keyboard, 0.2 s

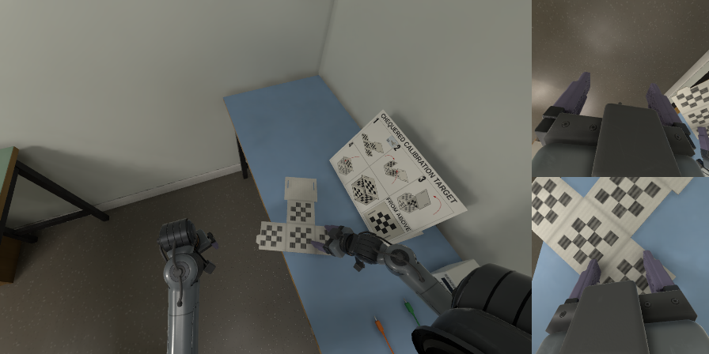R 208 825 238, -42 81 41, 70 0 72, 72. L -208 737 155, 0 100 0, 80 0 60, 94. Base. Camera 845, 0 86 52, 100 0 0

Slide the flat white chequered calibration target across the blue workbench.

R> d5 s18 q4
